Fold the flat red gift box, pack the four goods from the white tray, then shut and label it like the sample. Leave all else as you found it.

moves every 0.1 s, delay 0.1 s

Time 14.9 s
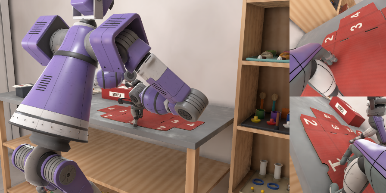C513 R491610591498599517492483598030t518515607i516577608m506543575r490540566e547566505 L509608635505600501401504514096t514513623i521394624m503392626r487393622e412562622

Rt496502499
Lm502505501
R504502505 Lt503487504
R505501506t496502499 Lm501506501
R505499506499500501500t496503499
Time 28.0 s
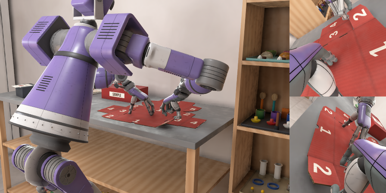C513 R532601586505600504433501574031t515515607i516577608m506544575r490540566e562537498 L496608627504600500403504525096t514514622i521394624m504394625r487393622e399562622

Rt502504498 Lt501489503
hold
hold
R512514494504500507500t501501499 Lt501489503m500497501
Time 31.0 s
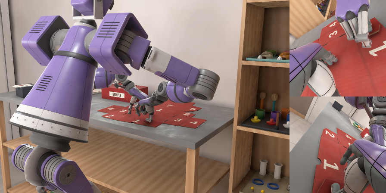C513 R500607598485598516432478570029t516517607i516577608m506544575r490540566e558548511 L496608627504600501403503525096t515514622i521394624m504393625r487393622e399562622

R529470476514492494500t501504499 Lm499500501
R529482475511492491500t501505499i501495500
R522493480506494486500i500495500
R515500486501496483500t500502500i500495500
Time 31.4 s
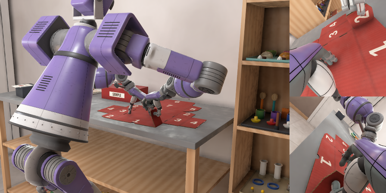C513 R511596589491594532422473557022t517521606i517572608m506544575r490540566e561539495 L496608627504600501403503525096t515514622i521394624m504393625r487393622e399562622

R512503490498498481500i501495500
R510503492498499483500t500503500i501495500
R507502495499499489500i501495500
Rt500504500i500495500
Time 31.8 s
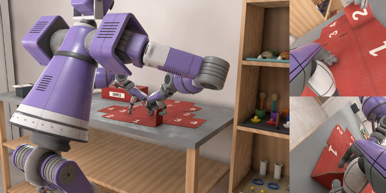C513 R517597583515593533416495554017t517523606i518566608m506544575r490540566e561535491 L496608627504600500403504525096t515514622i521394624m504393625r487393622e399562622

Rt500504500i500495500
Ri500495500
Rt501504500i501495500 Lm499500502
Rt501504500i501495500
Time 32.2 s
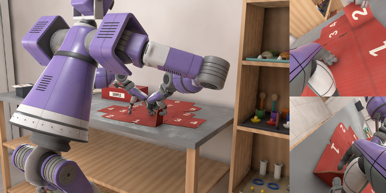C513 R518597582518593532415498553009t517528606i518561608m506543575r490540566e561535491 L496608627504600500403504525096t515514622i521394624m504393625r487393622e399562622

Rt501504500i501495500
Rt500504500i500495500 Lm499500501
Rt500504500i500495500
Rt500504500
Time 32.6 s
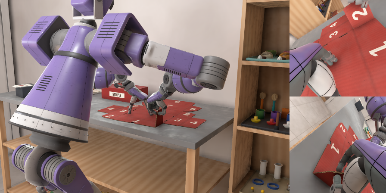C513 R518597582518593532415498553002t518533606i519555608m506543575r490540566e561535491 L496607627504600500403504525096t515514622i521394624m504394626r487393622e399562622

Rt500500499i500499499 Lm499500500
Rt500506496i501494495m500500498r500501498
Rt502514491i503487490m500500497r500500497
Rt503522486i505481485m500500497r500500497
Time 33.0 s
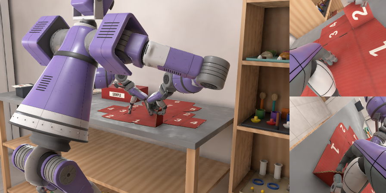C513 R518597582518593532415498553000t518535606i519550606m506544574r490540565e561535491 L496607627504600500403504525096t515514622i521394624m504393625r487393622e399562622

R501500501t503522486m500500497r500500497
Rt503523485i505480485m500500497r500500497
Ri505480484m500500497r500500497
Rt503519488i504483487m500500497r500500497
